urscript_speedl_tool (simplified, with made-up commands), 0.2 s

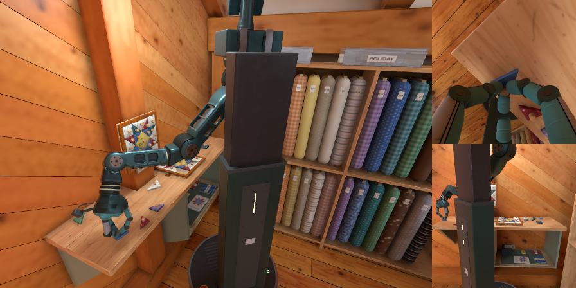R -334 574 515, -1 100 0, 4 0 100, 8, tips 0 -11 151, 11 6 151, -12 7 151. Base. Camera 635, 0 42 91, 100 -1 0

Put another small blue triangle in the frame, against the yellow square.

speedl(in_tool([-0.042, 0.186, -0.034, 0.01, 0.02, 0.46]), a=5)
rq_move(255)
set_thumb([0.000, 0.000, 0.000])
set_index([0.000, 0.000, 0.000])
set_middle([0.000, 0.000, 0.000])
set_base([0.000, 0.000, 0.00])
